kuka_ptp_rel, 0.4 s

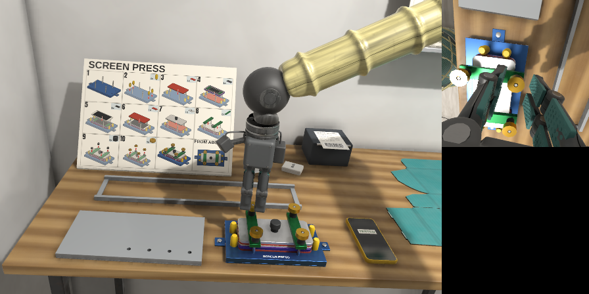R joints 121 38 48 113 -73 -63 10, 679 -154 94, -1 0 -100, 78 -62 -1, 36. Torso joints 640. Base. Camera 172 249 533, 76 -47 -46, -49 -87 7

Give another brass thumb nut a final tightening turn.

PTP_REL {A1 1.94, A2 4.74, A3 2.91, A4 5.37, A5 -1.05, A6 -4.20, A7 -27.69}
